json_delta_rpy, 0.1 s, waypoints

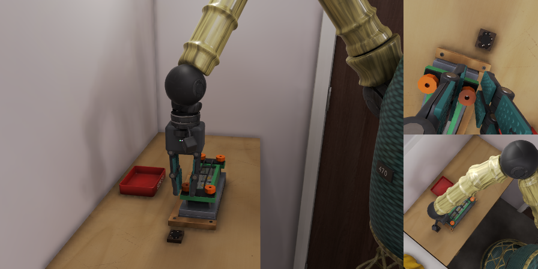R 628 -65 983, 1 1 -100, 98 -18 1, 24. Camera 631 663 1364, -5 -94 -34, -100 5 1

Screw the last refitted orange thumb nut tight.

{"arm": {"position": {"x": 12.3, "y": -7.5, "z": -0.2}, "rotation": {"roll": 0.1, "pitch": 0.1, "yaw": -42.9}, "grip": 0.15}}
